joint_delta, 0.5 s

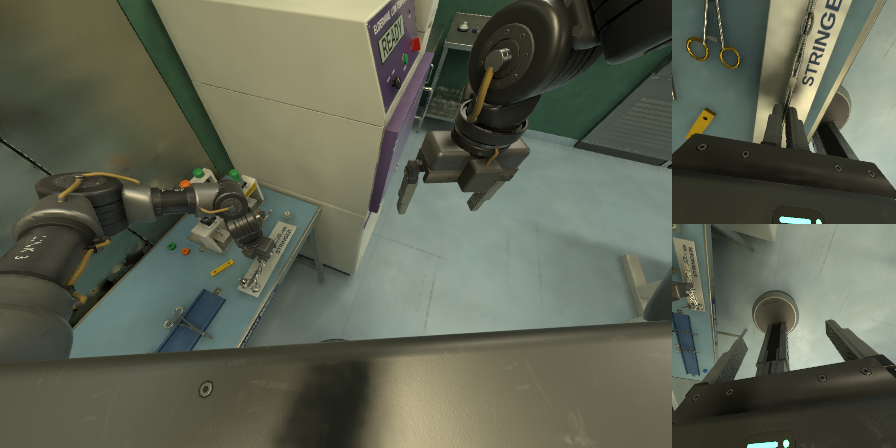R joints 128 32 -89 141 -76 36 -156, 340 -184 1337, 0 0 -100, 0 -100 0, 110. L joints 72 30 -108 95 -64 -18 130, 464 224 921, 0 0 -100, -40 -92 0, 8. Torso joints 940. Camera 121 -4 1623, 55 -3 -83, -6 -100 0

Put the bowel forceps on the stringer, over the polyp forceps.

L500500500499500500499520
